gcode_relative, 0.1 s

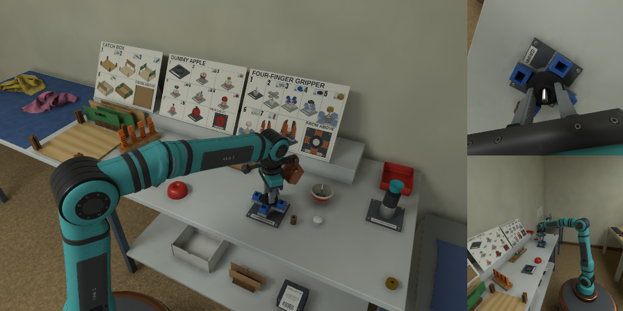R 545 467 77, 0 0 -100, -42 91 0, 33. Base. Camera 563 -353 891, -13 78 -61, 99 15 -3

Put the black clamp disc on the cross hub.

G91 G1 X0.2 Y-0.3 Z-1.7 A0.0 B0.0 C0.0 S23.0
